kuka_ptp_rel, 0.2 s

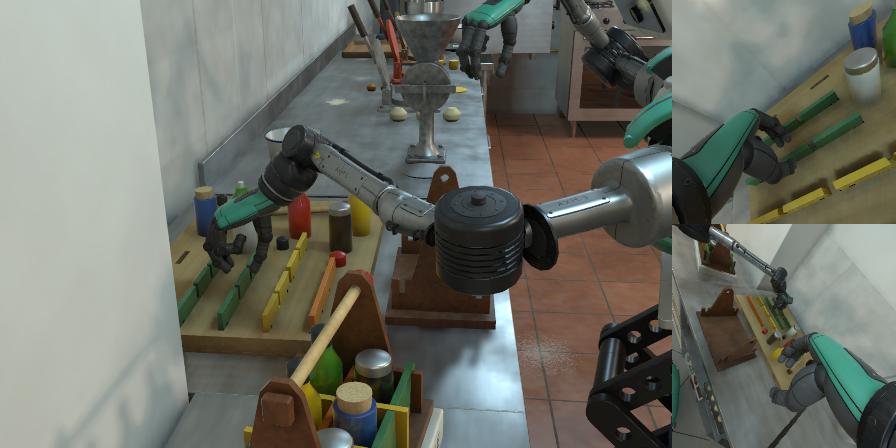R joints 99 63 -45 121 -73 87 -167, 385 -148 311, 5 5 -100, 63 77 7, 40, tips 15 19 124, 24 74 125, 6 75 125, -10 40 67, -21 39 60. L joints 87 47 -75 85 48 -71 55, 667 257 76, 7 2 -100, -96 -25 -8, 26, tips 15 -26 124, 23 -67 125, 6 -67 125, -10 -40 66, -22 -39 60. Torso joints 229. Base. Camera 109 1164 549, 37 -85 -36, -92 -39 -3

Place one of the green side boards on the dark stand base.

R: GRIP(40.2)
L: PTP_REL {A1 -0.30, A2 -0.01, A3 -0.10, A4 -0.05, A5 -0.23, A6 0.30, A7 0.16}
L: GRIP(24.6)
L: SET_thumb({thumb_x -0.1, thumb_y -2.0, thumb_z -0.2})
L: SET_index({index_x 0.0, index_y 2.0, index_z 0.0})
L: SET_middle({middle_x 0.0, middle_y 2.2, middle_z 0.0})
